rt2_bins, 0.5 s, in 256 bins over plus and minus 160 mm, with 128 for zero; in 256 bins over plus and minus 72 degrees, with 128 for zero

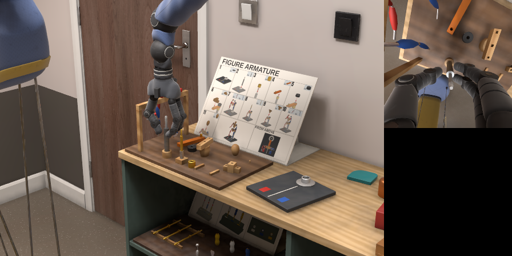R 684 -80 109, 1 0 -100, 18 -98 0, 24, tips 0 -24 176, 15 22 178, -15 22 178. Base. Camera -769 -1289 825, 75 56 -35, 60 -80 -1

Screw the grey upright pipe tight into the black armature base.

0 128 128 128 128 128 128 250 128 137 129 128 119 128 128 120 128 128 128 128
